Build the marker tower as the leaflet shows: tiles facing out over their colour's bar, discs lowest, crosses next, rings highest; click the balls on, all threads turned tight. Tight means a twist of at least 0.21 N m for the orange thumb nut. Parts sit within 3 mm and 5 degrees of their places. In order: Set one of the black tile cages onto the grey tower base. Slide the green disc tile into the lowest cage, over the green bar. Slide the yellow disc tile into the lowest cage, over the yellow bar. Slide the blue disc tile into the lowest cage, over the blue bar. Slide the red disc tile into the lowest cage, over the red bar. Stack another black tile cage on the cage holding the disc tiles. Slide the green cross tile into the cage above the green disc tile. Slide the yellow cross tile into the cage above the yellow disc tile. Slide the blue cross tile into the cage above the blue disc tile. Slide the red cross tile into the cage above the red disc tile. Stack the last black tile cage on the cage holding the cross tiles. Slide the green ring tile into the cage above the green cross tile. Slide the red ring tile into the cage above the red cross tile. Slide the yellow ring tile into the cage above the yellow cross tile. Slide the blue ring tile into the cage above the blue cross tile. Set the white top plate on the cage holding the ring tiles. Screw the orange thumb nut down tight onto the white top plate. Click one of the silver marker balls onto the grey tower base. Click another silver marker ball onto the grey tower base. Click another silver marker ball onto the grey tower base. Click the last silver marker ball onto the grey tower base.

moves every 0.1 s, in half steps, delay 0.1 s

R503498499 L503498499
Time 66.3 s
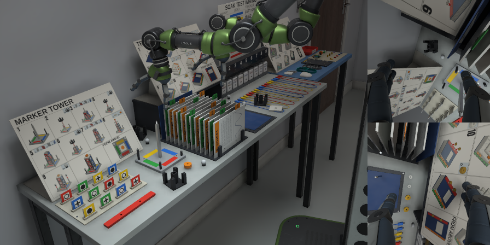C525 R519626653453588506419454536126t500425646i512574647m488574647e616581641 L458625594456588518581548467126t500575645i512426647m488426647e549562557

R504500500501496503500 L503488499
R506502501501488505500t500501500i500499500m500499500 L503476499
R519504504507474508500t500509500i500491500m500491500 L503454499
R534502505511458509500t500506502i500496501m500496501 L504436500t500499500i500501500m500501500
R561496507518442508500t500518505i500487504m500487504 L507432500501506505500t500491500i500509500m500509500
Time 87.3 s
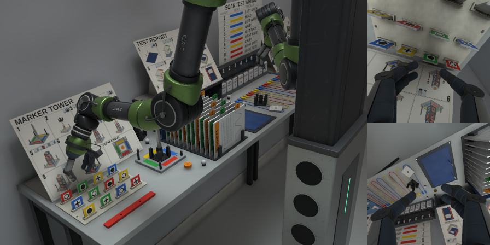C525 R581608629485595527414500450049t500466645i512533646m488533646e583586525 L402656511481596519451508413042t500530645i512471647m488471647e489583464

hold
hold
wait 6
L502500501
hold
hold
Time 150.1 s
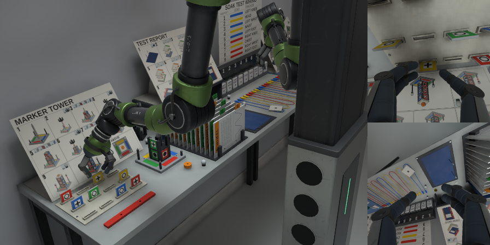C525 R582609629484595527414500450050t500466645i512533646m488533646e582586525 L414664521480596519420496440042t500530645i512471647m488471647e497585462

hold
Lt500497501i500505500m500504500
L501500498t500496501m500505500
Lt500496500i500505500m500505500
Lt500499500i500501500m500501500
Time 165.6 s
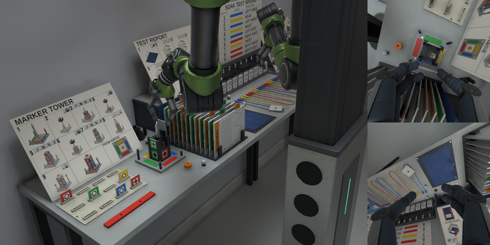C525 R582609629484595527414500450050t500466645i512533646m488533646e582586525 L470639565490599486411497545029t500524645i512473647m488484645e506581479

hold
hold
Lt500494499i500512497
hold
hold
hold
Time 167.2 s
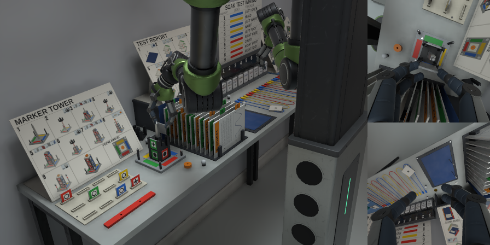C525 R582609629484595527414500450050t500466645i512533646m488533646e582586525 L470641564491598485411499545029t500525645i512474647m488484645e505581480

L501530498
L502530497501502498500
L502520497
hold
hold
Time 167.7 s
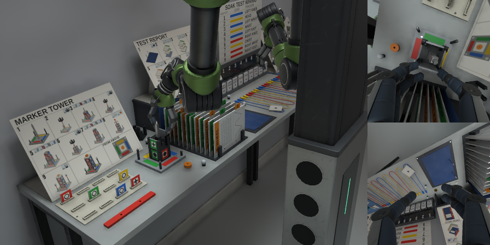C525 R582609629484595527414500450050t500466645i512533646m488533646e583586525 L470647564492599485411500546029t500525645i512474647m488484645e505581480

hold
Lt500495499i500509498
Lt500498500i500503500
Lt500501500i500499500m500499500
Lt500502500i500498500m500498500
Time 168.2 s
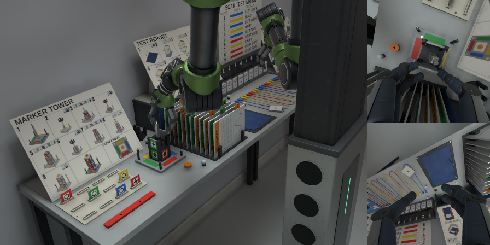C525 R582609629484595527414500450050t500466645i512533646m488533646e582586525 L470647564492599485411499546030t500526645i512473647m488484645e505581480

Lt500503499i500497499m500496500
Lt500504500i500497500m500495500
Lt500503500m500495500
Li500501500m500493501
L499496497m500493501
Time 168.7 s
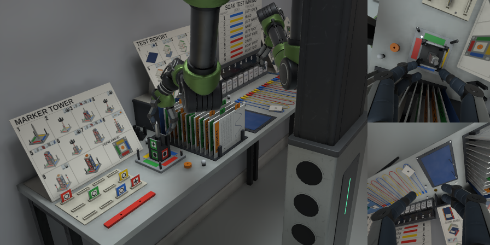C525 R582609629484595527414500450050t500466645i512533646m488533646e582586525 L470647564492599485411499546039t500530645i512470647m488477645e505581480

L499486497
L499470497m500496501
L499444497503494499500
L498424496505486499500
L489416482511474497500
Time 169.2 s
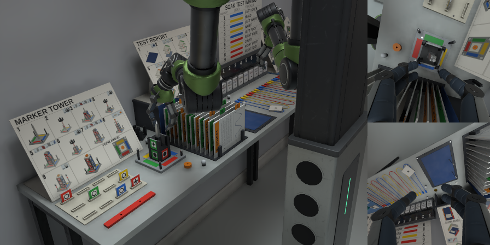C525 R582609629484595527414500450050t500466645i512533646m488533646e582586525 L470638564493599487410499543041t500530645i512471647m488471646e505581479

L478426462515464497500
L469452429518454497500
L464482401521446496500
L457516381523440497500
L453540372523438500500
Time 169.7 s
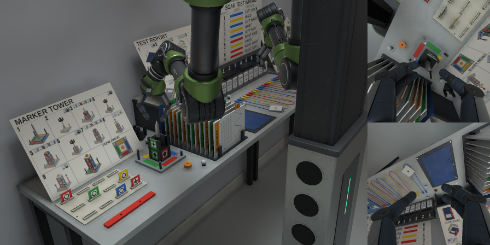C525 R582609629484595527414500450050t500466645i512533646m488533646e582586525 L463630550498600500400498509041t500530645i512471647m488471646e506585465

L451558373521438503500
L452566375520438505500
L455574382520438509500
L457580390519440511500
L463582407516446512500
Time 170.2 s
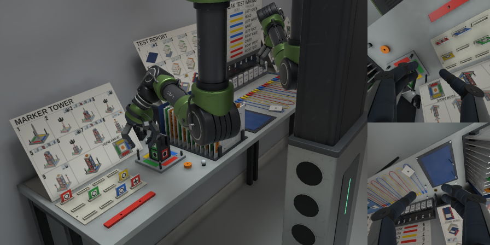C525 R582609629484595527414500450050t500466645i512533646m488533646e582586525 L452645523491599514408497462042t500530645i512471647m488471646e512587445

L473578427513454510500
L483562453509468508500
L492544474506480506500
L497524489502490504500
hold
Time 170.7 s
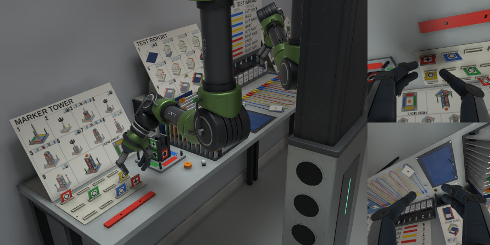C525 R582609629484595527414500450050t500466645i512533646m488533646e582586525 L448658513482597518420496440042t500530645i512471647m488471646e515586441

hold
hold
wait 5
L503500499
hold
hold
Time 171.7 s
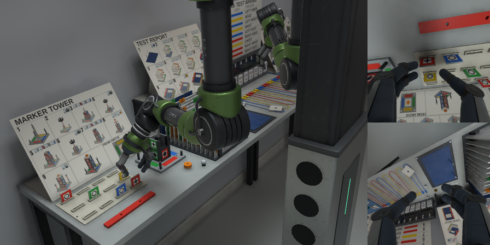C525 R582609629484595527414500450050t500466645i512533646m488533646e582586525 L448658513481597518420496440042t500530645i512471647m488471646e515586441

hold
L501506498502498501500
L503516499503498502500
L503530499
L501536498
L501534498
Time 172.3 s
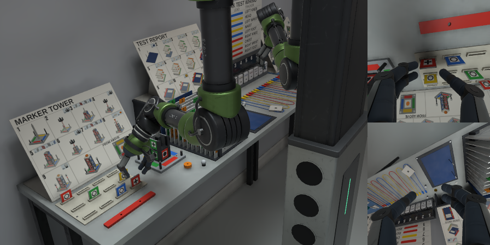C525 R582609629484595527414500450050t500466645i512533646m488533646e582586525 L448662514481596519421496439042t500530645i512471647m488471646e514587441

L501524498
L501512498
Lt500496500i500505500m500504500
Lm500505500
Lt500496500i500506500
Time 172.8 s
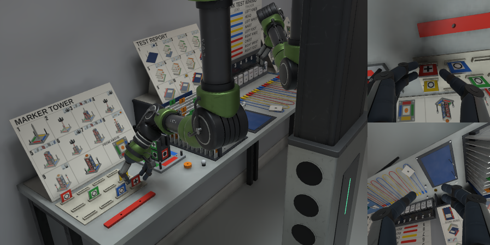C525 R582609629484595527414500450050t500466645i512533646m488533646e582586525 L448666514480596519421496439038t500528645i512473647m488473646e514587442

Lt500500501i500501500m500501500
Lt500497499i500502499m500502499
Lt500493498i500504498m500505498
L501496498t500491497i500505498m500507498
L501484498t500493498
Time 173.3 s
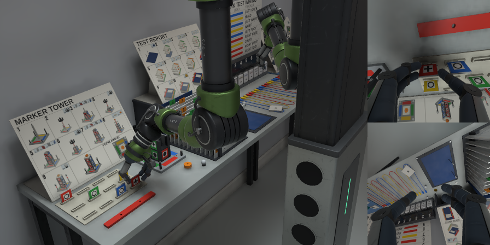C525 R582609629484595527414500450050t500466645i512533646m488533646e582586525 L448666514480596519421496439033t500526645i512478646m488473646e514587442

L501466498t500494499i500503500m500509499
L503438502t500494499m500509498
L510416510i500502500m500510498
L524398535t500493499i500502500m500511498
L540392562
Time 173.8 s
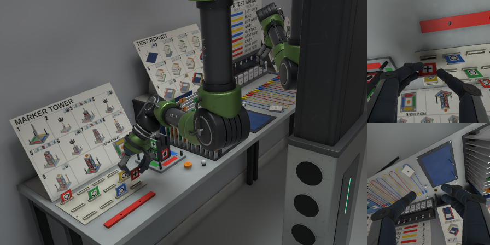C525 R582609629484595527414500450050t500466645i512533646m488533646e582586525 L449654515480596519421496439030t500524645i512482645m488473647e515586440

L557400590
L567414608499502497500
L577436620
L580454622
L570484611
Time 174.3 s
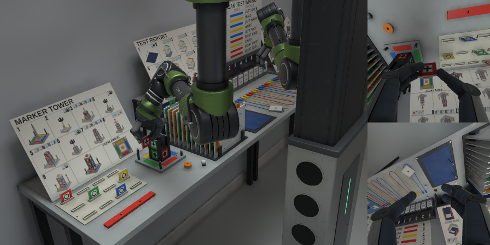C525 R582609629485595527414500450050t500466645i512533646m488533646e583586525 L462635536481596519420496440029t500524645i512483645m488473647e509587455

L555510594
L532530560
L514534531499500497500
L503524511
L499512502
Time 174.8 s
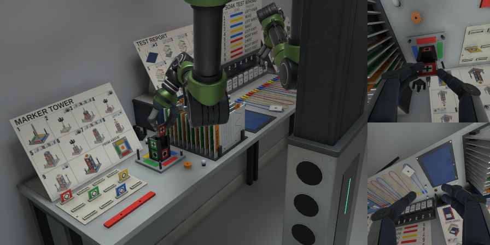C525 R582609629484595527414500450050t500466645i512533646m488533646e582586525 L471639552481597518420496440029t500524645i512483645m488473647e508585467

hold
hold
hold
hold
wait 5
L500498496
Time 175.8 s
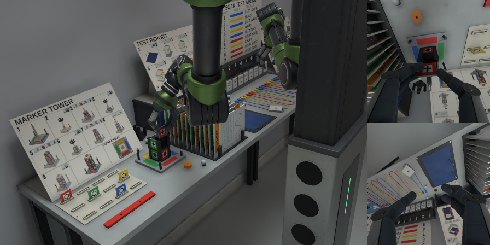C525 R582609629484595527414500450050t500466645i512533646m488533646e582586525 L471640552482597518420496440029t500524645i512483645m488473647e508585468

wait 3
L500506496502498501500
L499514495503498502500
L499522495504500500500
L499526497503502499500m500512497
L499528497502504501500
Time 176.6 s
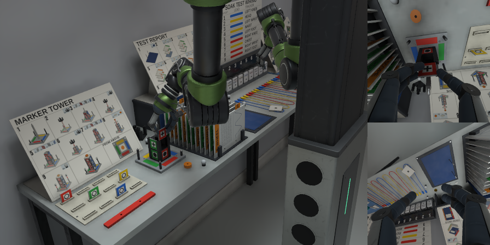C525 R582609629484595527414500450050t500466645i512533646m488533646e582586525 L471643552482596520420497440029t500524645i512483645m488473647e508585466

L500528496500506500500
L500520496
hold
hold
hold
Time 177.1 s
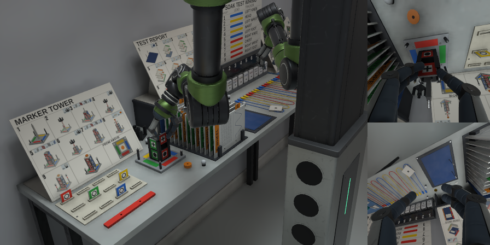C525 R582609629484595527414500450050t500466645i512533646m488533646e582586525 L471647552482596520419497442029t500524645i512483645m488473647e508585466

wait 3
Lt500495499m500510498
Lt500498499m500504499
Lt500501500i500499500m500499500
Lt500502500i500498500m500498500
Lt500503500i500496500m500497500
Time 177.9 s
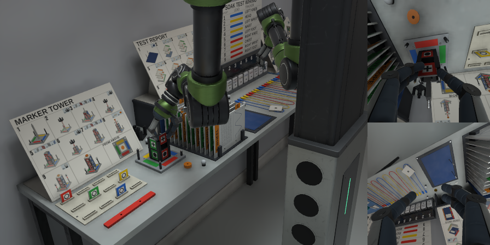C525 R582609629484595527414500450050t500466645i512533646m488533646e582586525 L471647552482596520419497442031t500526645i512483645m488471647e508585466

Lt500504500i500495500m500496500
hold
Li500493501m500501500
L499496497t500501500i500493501
L499486497i500494501
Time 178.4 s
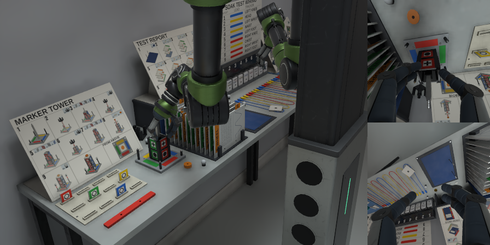C525 R582609629484595527414500450050t500466645i512533646m488533646e582586525 L471647552482596520419497442040t500529645i512475646m488469647e508585466

L499470497t500503500i500494501m500499499
L499450497499508502500t500504500i500495500
L496434500499516502500t500503500i500496500
L478418515497530501500
L456406537497542501500m500499500
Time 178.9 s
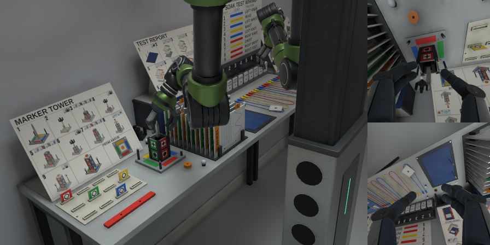C525 R582609629484595527414500450050t500466645i512533646m488533646e582586525 L469636553484596521414496449047t500533645i512469646m488469646e508585465

L432400558495552501500
L416404570494556503500
L407408578495558504500
L405414577495560504500
L413424572497558505500
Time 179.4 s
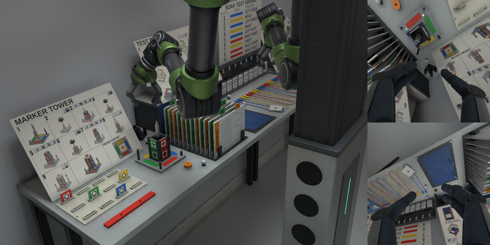C525 R582609629484595527414500450050t500466645i512533646m488533646e582586525 L452615569492597522401494490047t500533645i512468646m488468646e501581478

L423438562497552505500
L445458544499542506500
L465476526500530504500
L482488511501518503500
hold
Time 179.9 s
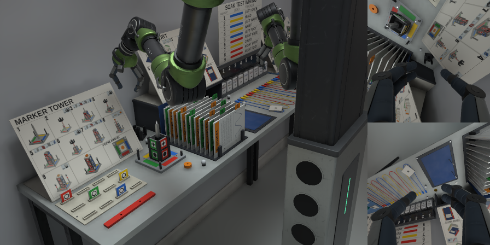C525 R582609629484595527414500450050t500466645i512533646m488533646e582586525 L440607579496597522402491520047t500533645i512468646m488468646e494577487

hold
hold
hold
B506494500
B516483499
B526472498
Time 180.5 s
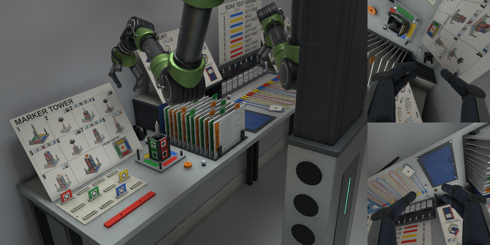C525 R582608630484595528414500450050t500466645i512533646m488533646e582586529 L440606580496597523403491521047t500533645i512468646m488468646e493577491

B532465497
B533464497
B529469497
B519480498
L503492479
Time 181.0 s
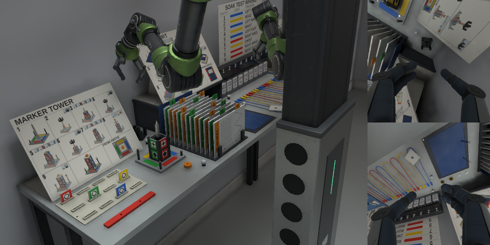C525 R582610657485595526413500451050t500466645i512533646m488533646e582586551 L439607608496598521403491522047t500533645i512468646m488468646e492577514

hold
hold
hold
hold
hold
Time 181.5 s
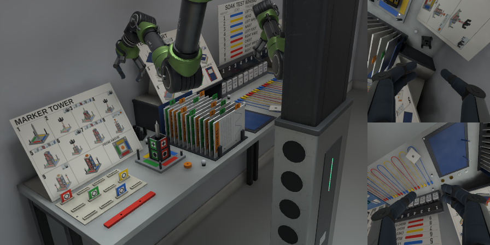C525 R582608653485595528413501451050t500466645i512533646m488533646e582586550 L440606603496597523403491522047t500533645i512468646m488468646e492577513

hold
hold
hold
hold
hold
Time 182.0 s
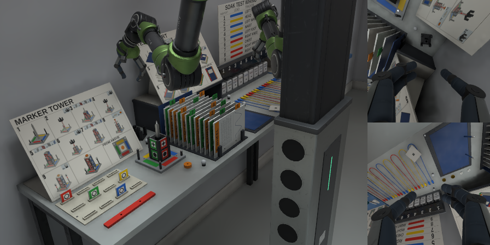C525 R582609656485595527413500451050t500466645i512533646m488533646e582586550 L440606607496597522403491522047t500533645i512468646m488468646e493577513

hold
L501512503
L501528503
L501556498
L502582497
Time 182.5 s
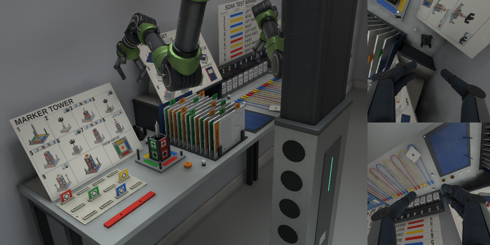C525 R582609656485595527413500451050t500466645i512533646m488533646e582586551 L440610607496597522403491522047t500533645i512468646m488468646e493577513

L503610495
L503628495
L502638497
L503638499
L503628499501502498500
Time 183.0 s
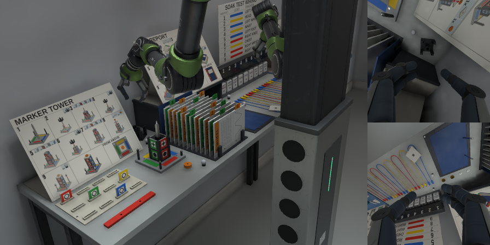C525 R582609655485595527413500451050t500466645i512533646m488533646e582586551 L440636606496598522403491522047t500533645i512468646m488468646e493578511

L503612499
L501582498
L502554497
L502526497
hold
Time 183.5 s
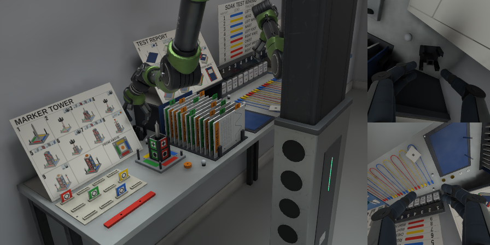C525 R582609655485595527413500451050t500466645i512533646m488533646e582586551 L440656607497598522403492523047t500533645i512468646m488468646e492576515

hold
L499498497
hold
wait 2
L501510503
L501522505
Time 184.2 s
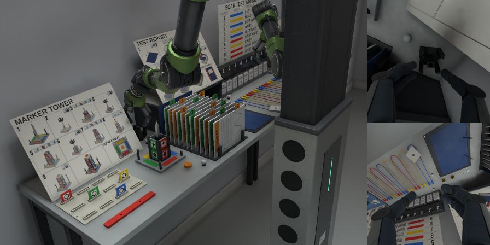C525 R582609655485595527413500451050t500466645i512533646m488533646e582586551 L440657607497597522403492523047t500533645i512468646m488468646e492576515

L501540505
L501550503
L501548498
L500536496
L500518496
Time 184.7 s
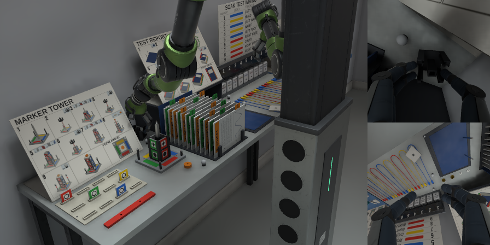C525 R582609655485595527413500451050t500466645i512533646m488533646e582586551 L440667608497597522403492523047t500533645i512468646m488468646e489571522

Lt500496500i500504500m500504500
L501500498t500488500i500512500m500512500
hold
Lt500495500i500504500m500504500
Lt500498499i500501499m500501499
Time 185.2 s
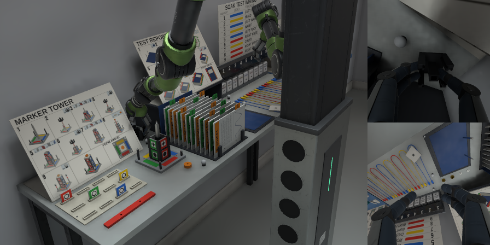C525 R582609655485595527413500451050t500466645i512533646m488533646e582586551 L440668608497597522403492523032t500525646i512476647m488476647e488571523

Lt500494498i500503499m500503499
L500496496i500504499m500505499
L500484496t500493498i500506499m500506499
L500468496t500493498
L501446498502504501500m500506499
L505428496503510499500
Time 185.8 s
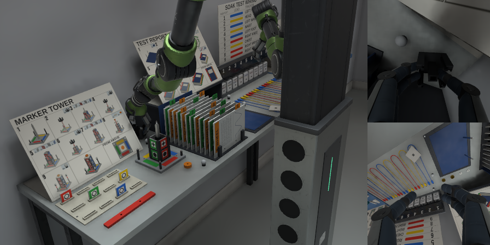C525 R582609655485595527413500451050t500466645i512533646m488533646e582586551 L440665608497597522403492523029t500523645i512477646m488477646e490573519

L511406485506522494500
L518392469508534491500
L528386447509540492500
L539388428508540493500
L549398410505534496500
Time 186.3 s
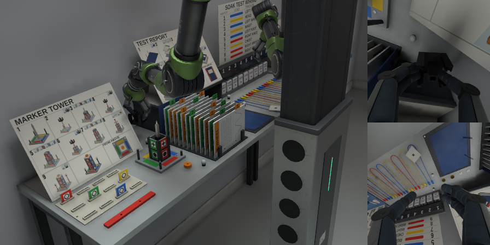C525 R582609655485595527413500451050t500466645i512533646m488533646e582586551 L444644602506596526409494542028t500523645i512477646m488477647e496582501

L553410399504526498500
L556424389500520500500
L558434383498516503500
L559446377494514506500
L560456375494512506500
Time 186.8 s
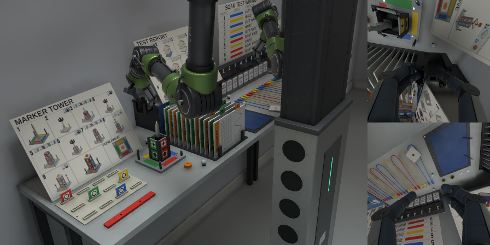C525 R582609655485595527413500451050t500466645i512533646m488533646e582586551 L456625579510596526418493557028t500523645i512477646m488477647e508587478

L556476382494510506500
L549496399494510506500
L536516429
L521524459496504502500
L510520483
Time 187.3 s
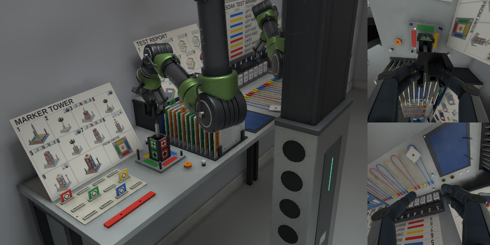C525 R582609655485595527413500451050t500466645i512533646m488533646e582586551 L466622558507597522423491563028t500523645i512477646m488477647e518585459

hold
hold
hold
R502498497
hold
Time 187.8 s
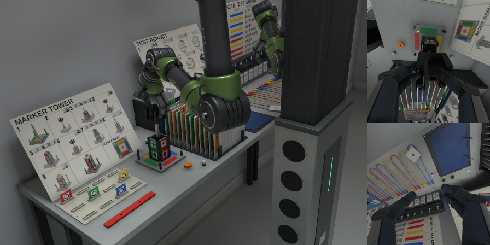C525 R582609655485595527413500451050t500466645i512533646m488533646e582586551 L467625556507597521423491564028t500523645i512477646m488477647e518585459

hold
hold
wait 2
L499506497500502496500
L498512496500506493500
L497518498500506493500
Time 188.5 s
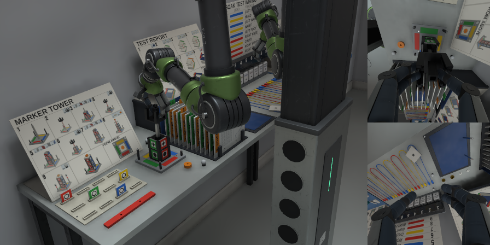C525 R582609655485595527413500451050t500466645i512533646m488533646e582586551 L467626556509597521424493565028t500523645i512477646m488477647e518585459

L498520499500504496500
L499522497
L500522496
L502524497
L501524498
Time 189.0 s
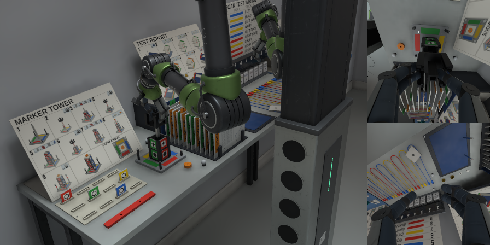C525 R582609655485595527413500451050t500466645i512533646m488533646e582586551 L466630556512597521425495566028t500523645i512477646m488477647e518585460

L501526498
L501524498
hold
hold
L499500497
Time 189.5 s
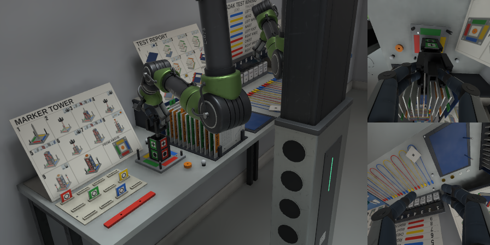C525 R582609655485595527413500451050t500466645i512533646m488533646e582586551 L467635556512597521425495566028t500523645i512477646m488477647e519585460

hold
hold
L501508498
L501518498
L501528498
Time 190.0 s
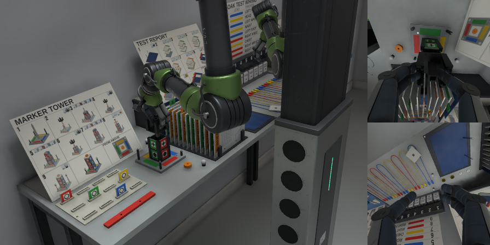C525 R582609655485595527413500451050t500466645i512533646m488533646e582586551 L467636556512597521425495566028t500522645i512477646m488477647e519585460

L501532498
L499530497
L500526496
L499516497
hold
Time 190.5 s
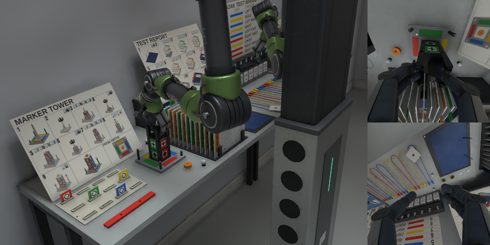C525 R582609655485595527413500451050t500466645i512533646m488533646e582586551 L467643556512597521425495566028t500522645i512477646m488477647e519585460

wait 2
Lt500497499i500503499m500503499
Lt500499500i500501500m500501500
Lt500502500i500498500m500498500
Lt500503500i500497500m500497500
Lt500504500i500496500m500496500
Lt500508500i500492500m500493500
Li500492500m500492500
